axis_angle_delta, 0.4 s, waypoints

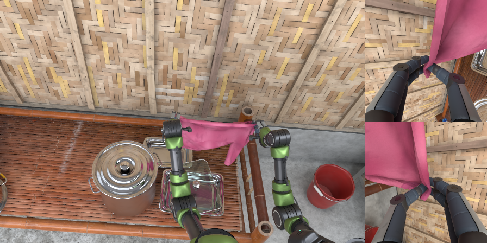R 782 -30 526, 90 23 -37, 36 9 93, 0, tips 0 -3 145, 12 5 146, -12 4 147. L 795 365 524, 93 -7 -37, -36 4 -93, 0, tips 0 8 145, 12 -2 147, -12 -4 147. Camera -176 384 1783, 60 -3 -80, 4 -100 7

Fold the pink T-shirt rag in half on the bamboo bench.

right position: 0.0 -0.1 1.9; rotation: -0.58 -0.70 0.42 4.2; gripper: 0.0; thumb: 0.0 2.9 -1.9; index: 0.0 -2.2 -1.3; middle: 0.0 -2.5 -1.5
left position: -0.2 -0.4 -0.6; rotation: -0.92 0.02 0.40 3.7; gripper: 0.0; thumb: 0.0 -2.9 -1.8; index: 0.0 2.4 -1.4; middle: 0.0 2.4 -1.4
